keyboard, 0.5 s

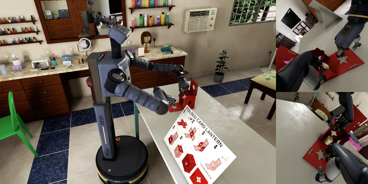R 250 891 1230, 11 99 4, 94 -12 31, 25, tips 16 19 106, 16 74 107, 6 44 74, -10 40 65, -21 39 59. L 360 813 1298, 1 100 0, -28 1 96, 0, tips 17 -34 107, 20 -47 106, 7 -45 62, -10 -43 56, -22 -42 51. Base. Camera 917, -2 52 86, 100 3 0

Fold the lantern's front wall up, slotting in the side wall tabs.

R> f11 s1 k1 j2 z2 thumb 0 -4 1 index 0 5 1 ring 0 0 1 little 0 0 2
